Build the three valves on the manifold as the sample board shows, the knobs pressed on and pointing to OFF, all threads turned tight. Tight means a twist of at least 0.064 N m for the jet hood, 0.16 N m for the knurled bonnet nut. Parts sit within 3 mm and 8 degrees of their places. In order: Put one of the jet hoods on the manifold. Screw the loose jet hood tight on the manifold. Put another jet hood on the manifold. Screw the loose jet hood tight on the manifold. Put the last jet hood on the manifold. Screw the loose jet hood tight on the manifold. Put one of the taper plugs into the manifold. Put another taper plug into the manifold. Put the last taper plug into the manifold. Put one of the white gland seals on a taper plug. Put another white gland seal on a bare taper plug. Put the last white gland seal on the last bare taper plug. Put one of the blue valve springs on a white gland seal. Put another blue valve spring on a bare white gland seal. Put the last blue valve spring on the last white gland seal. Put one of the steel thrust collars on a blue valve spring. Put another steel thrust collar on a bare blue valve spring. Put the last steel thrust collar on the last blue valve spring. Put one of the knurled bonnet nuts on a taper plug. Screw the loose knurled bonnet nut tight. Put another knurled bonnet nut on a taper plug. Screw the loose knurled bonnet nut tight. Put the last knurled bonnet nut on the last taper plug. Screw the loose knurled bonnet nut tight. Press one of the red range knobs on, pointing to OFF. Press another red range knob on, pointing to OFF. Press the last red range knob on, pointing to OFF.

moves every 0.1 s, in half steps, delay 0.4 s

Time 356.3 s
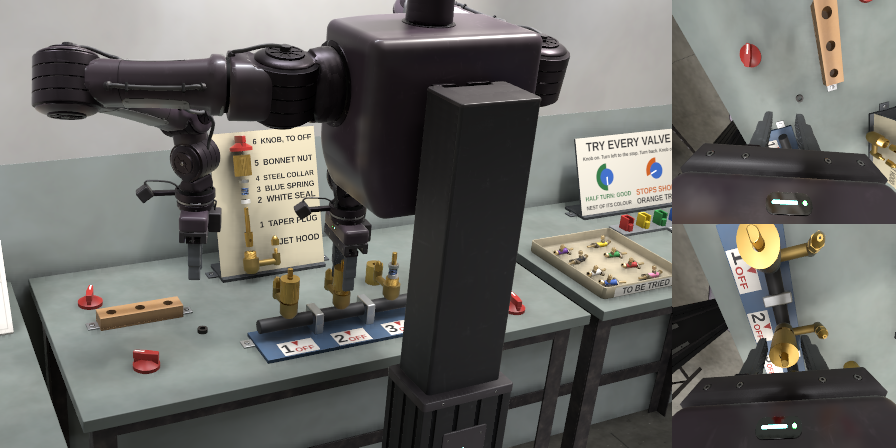C523 R518698640500600500456500590048e549576683 L451686618500600500493500600032e415586562

R503500500500392500500
R503500500500400500500
R503498497500436500500
hold
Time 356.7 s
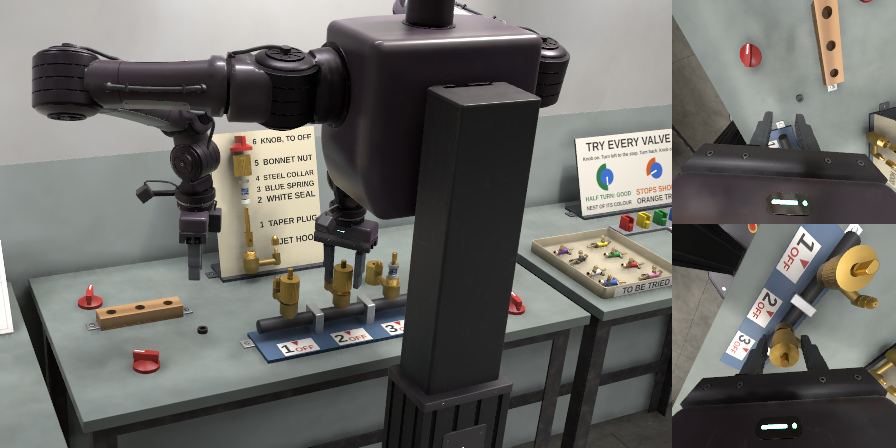C523 R518698640500600500404500529048e549576683 L451686618500600500493500600032e415586562

hold
R504500502500500500482
R503500500
hold
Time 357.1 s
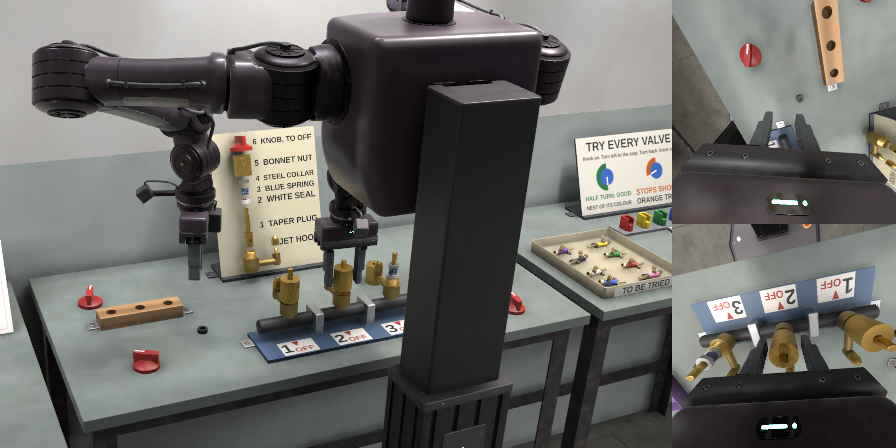C523 R518698640500600500407500463048e545572680 L451686618500600500493500600032e415585562

hold
hold
hold
R501498499500508500494
